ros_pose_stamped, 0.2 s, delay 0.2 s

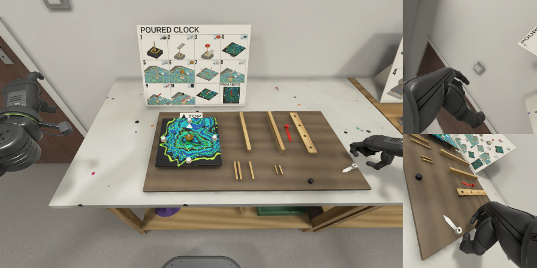R 405 -483 43, 0 0 -100, 84 55 0, 13, tips 14 21 91, 14 57 92, 5 36 62, -8 34 55, -18 33 50. L 506 405 216, 77 28 -57, -54 -19 -82, 45, tips 13 0 102, 13 -79 103, 5 -37 62, -8 -34 55, -18 -33 51. Base. Head 0 50. Camera 129 0 497, 64 0 -77, 0 -100 0
right_pose: {position: {x: 0.4049, y: -0.4825, z: 0.0428}, orientation: {x: 0.476, y: 0.879, z: 0.000, w: 0.002}}
right_gripper: {position: 0.0130}
right_thumb: {thumb_x: 0.0142, thumb_y: 0.0213, thumb_z: 0.0906}
right_index: {index_x: 0.0142, index_y: 0.0573, index_z: 0.0919}
right_middle: {middle_x: 0.0053, middle_y: 0.0365, middle_z: 0.0625}
right_ring: {ring_x: -0.0079, ring_y: 0.0341, ring_z: 0.0551}
right_little: {little_x: -0.0178, little_y: 0.0331, little_z: 0.0499}
left_pose: {position: {x: 0.5057, y: 0.4047, z: 0.2161}, orientation: {x: -0.725, y: 0.510, z: -0.267, w: 0.378}}
left_gripper: {position: 0.0451}
left_thumb: {thumb_x: 0.0129, thumb_y: 0.0001, thumb_z: 0.1017}
left_index: {index_x: 0.0131, index_y: -0.0787, index_z: 0.1030}
left_middle: {middle_x: 0.0052, middle_y: -0.0366, middle_z: 0.0622}
left_ring: {ring_x: -0.0082, ring_y: -0.0339, ring_z: 0.0554}
left_little: {little_x: -0.0182, little_y: -0.0330, little_z: 0.0506}
base: {forward: 0.0000, left: 0.0000, turn_left: 0.000}
head: {pan: -0.001, tilt: 0.873}

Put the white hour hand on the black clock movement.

right_pose: {position: {x: 0.4013, y: -0.4781, z: 0.0367}, orientation: {x: 0.476, y: 0.879, z: 0.000, w: 0.002}}
right_gripper: {position: 0.0131}
right_thumb: {thumb_x: 0.0142, thumb_y: 0.0212, thumb_z: 0.0907}
right_middle: {middle_x: 0.0052, middle_y: 0.0361, middle_z: 0.0628}
right_ring: {ring_x: -0.0080, ring_y: 0.0342, ring_z: 0.0553}
right_little: {little_x: -0.0177, little_y: 0.0331, little_z: 0.0499}
left_pose: {position: {x: 0.5057, y: 0.4048, z: 0.2161}, orientation: {x: -0.725, y: 0.510, z: -0.267, w: 0.377}}
left_gripper: {position: 0.0448}
left_thumb: {thumb_x: 0.0135, thumb_y: -0.0007, thumb_z: 0.1018}
left_index: {index_x: 0.0132, index_y: -0.0787, index_z: 0.1029}
left_middle: {middle_x: 0.0052, middle_y: -0.0364, middle_z: 0.0628}
left_ring: {ring_x: -0.0083, ring_y: -0.0337, ring_z: 0.0557}
left_little: {little_x: -0.0180, little_y: -0.0327, little_z: 0.0503}
base: {forward: 0.0000, left: 0.0001, turn_left: 0.000}
head: {pan: 0.000, tilt: 0.872}
